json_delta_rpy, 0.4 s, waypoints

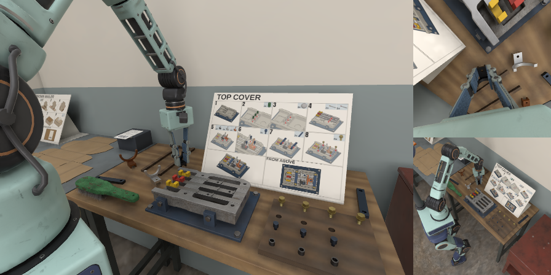R 480 220 41, 0 0 -100, -98 17 0, 24. Base. Camera 53 -311 360, 68 64 -34, 67 -74 -6

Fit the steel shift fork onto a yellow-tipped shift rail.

{"arm": {"position": {"x": -23.8, "y": -51.3, "z": 57.4}, "rotation": {"roll": -0.1, "pitch": 0.3, "yaw": 6.6}, "grip": 0.08}, "base": {"forward": 0.0, "left": 0.1, "turn_left": 0.0}}
